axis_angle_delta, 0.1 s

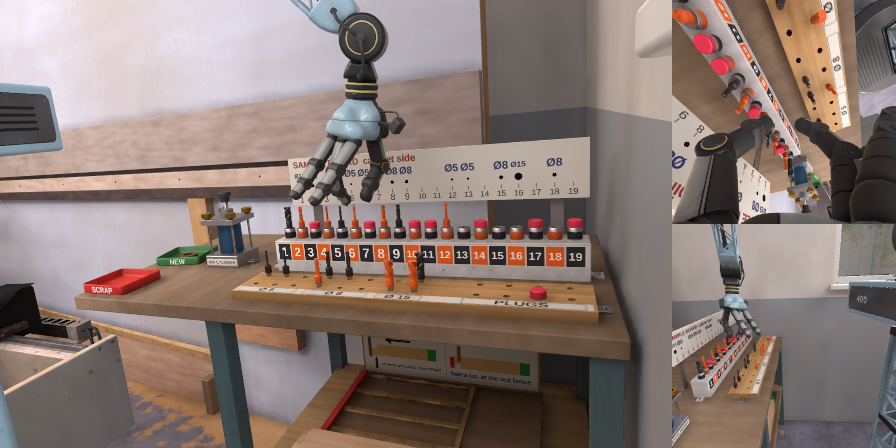R 523 -449 177, 8 15 -98, -74 67 4, 29, tips 0 -27 176, 30 123 159, 0 25 178, -30 120 161. Base. Camera -398 -556 311, 97 16 -20, 14 -98 -10

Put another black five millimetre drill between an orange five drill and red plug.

position: -0.5 5.2 -1.5; rotation: 0.00 0.01 1.00 1.0; gripper: 2.9; thumb: 0.0 0.0 0.0; index: 0.0 0.2 -0.2; middle: 0.0 0.0 0.0; ring: 0.0 0.5 -0.4
base: 0.0 0.0 0.0
